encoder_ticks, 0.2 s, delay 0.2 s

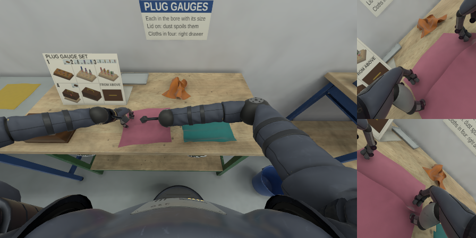R joints 70 9 -101 94 31 -77 93, 508 68 915, 1 0 -100, 100 7 1, 24, tips 15 30 124, 23 68 125, 6 70 125, -10 41 62, -22 40 56. L joints 80 66 -112 110 36 -38 64, 514 291 919, 1 0 -100, -98 18 -1, 48, tips 16 -17 124, 23 -79 125, 6 -80 124, -10 -40 64, -21 -39 58. Torso joints 793. Base. Head 0 54. Camera 123 0 1494, 58 0 -81, 0 -100 0
2850,2149,900,3115,2399,1167,3112,24,15,30,124,23,68,125,6,70,125,-10,41,62,-22,40,56,2955,2797,779,3301,2457,1615,2775,48,16,-17,124,23,-79,125,6,-80,124,-10,-40,64,-21,-39,58,793,0,0,2048,2049,2667

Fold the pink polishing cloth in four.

2848,2148,898,3113,2399,1169,3112,28,16,27,125,23,68,126,6,71,125,-10,41,64,-21,40,58,2933,2821,802,3362,2409,1534,2865,50,15,-14,124,24,-79,125,6,-80,125,-10,-40,65,-21,-39,60,793,0,0,2048,2049,2667
